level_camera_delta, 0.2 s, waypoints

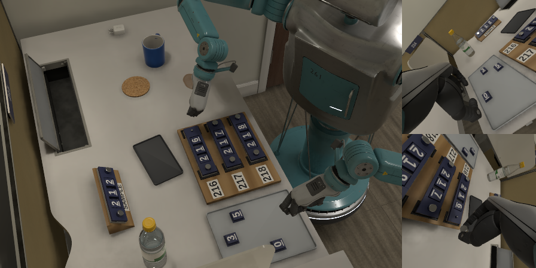R -26 1133 976, -30 93 23, -17 19 -97, 7, tips 15 27 124, 16 54 126, 6 45 63. L 256 1070 592, 0 100 0, 95 0 33, 22, tips 16 -21 107, 16 -73 108, 7 -44 74. Base. Camera 1228, 0 79 62, 100 0 0

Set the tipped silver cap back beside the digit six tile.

R495500513502488477493t501510498i502489496m500500500 L500500500t500500500i500501500m500500499
